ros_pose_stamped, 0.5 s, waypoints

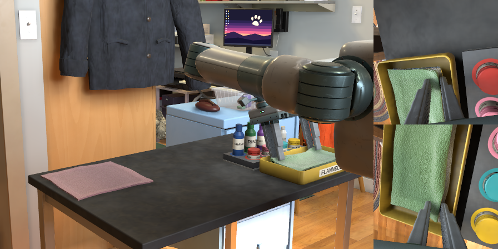R 497 -334 809, -34 0 -94, 94 0 -34, 19. L 497 -141 808, -34 0 -94, 94 0 -34, 19. Base. Camera -534 1108 1274, 75 -63 -22, -64 -77 1
right_pose: {position: {x: 0.4975, y: -0.3341, z: 0.8088}, orientation: {x: -0.697, y: -0.696, z: 0.121, w: 0.123}}
right_gripper: {position: 0.0189}
left_pose: {position: {x: 0.4974, y: -0.1408, z: 0.8082}, orientation: {x: -0.698, y: -0.695, z: 0.120, w: 0.124}}
left_gripper: {position: 0.0190}
base: {forward: 0.0000, left: 0.0000, turn_left: 0.000}

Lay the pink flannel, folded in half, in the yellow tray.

right_pose: {position: {x: 0.5105, y: -0.3340, z: 0.8389}, orientation: {x: -0.702, y: -0.694, z: 0.115, w: 0.112}}
right_gripper: {position: 0.0299}
left_pose: {position: {x: 0.5109, y: -0.1403, z: 0.8376}, orientation: {x: -0.699, y: -0.696, z: 0.116, w: 0.116}}
left_gripper: {position: 0.0300}
base: {forward: -0.0001, left: 0.0000, turn_left: 0.000}
